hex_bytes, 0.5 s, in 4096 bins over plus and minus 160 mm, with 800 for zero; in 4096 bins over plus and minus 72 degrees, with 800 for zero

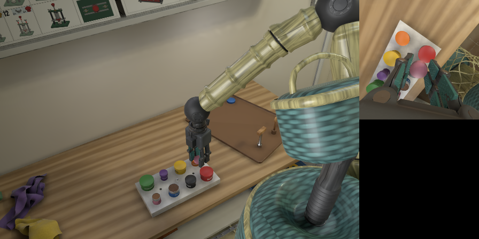R 20 805 763, 0 100 1, 71 0 -70, 36. Camera 949, -4 63 78, 100 7 0

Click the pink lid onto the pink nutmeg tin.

23F6AE9237F37F9800C50
